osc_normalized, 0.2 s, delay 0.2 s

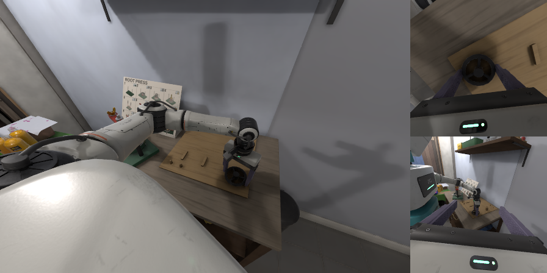R 376 -294 410, 22 96 -19, 97 -23 -6, 128. L 472 190 23, 0 0 -100, -5 100 0, 98. Base. Head 43 41. Camera 131 57 551, 55 51 -66, 68 -73 0

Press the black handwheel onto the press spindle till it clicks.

[0.000, 0.000, 0.000, 0.000, 0.000, 0.000, -1.00, -0.069, 0.133, 0.212, 0.001, -0.002, 0.110, -0.38, 0.000, 0.000, 0.000, 0.000, 0.000]
